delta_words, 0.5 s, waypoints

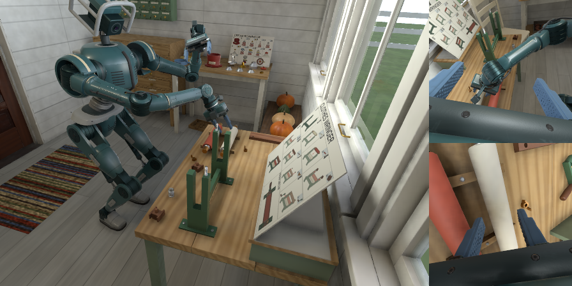R 77 566 1084, 51 85 -14, 81 -53 -24, 52. L -72 254 1240, 3 42 -91, -91 38 15, 110. Base. Camera 1360, 2 51 86, 100 -4 0

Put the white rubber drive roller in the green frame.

R right 27 down 53 near 8 tipaway 0 L right 0
